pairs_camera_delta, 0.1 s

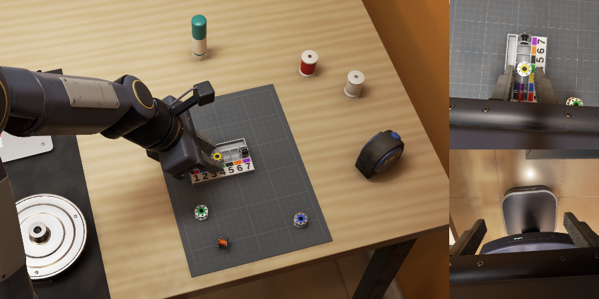R 116 296 788, -2 51 86, 35 81 -47, 110. L -22 11 1168, 51 30 80, 26 84 -48, 28. Camera 1042, 2 -50 -86

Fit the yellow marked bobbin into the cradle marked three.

R: position x=+0 y=+0 z=+0 rotation rx=+0.1 ry=+0.0 rz=+0.0 | L: position x=+0 y=+0 z=+0 grip=-3
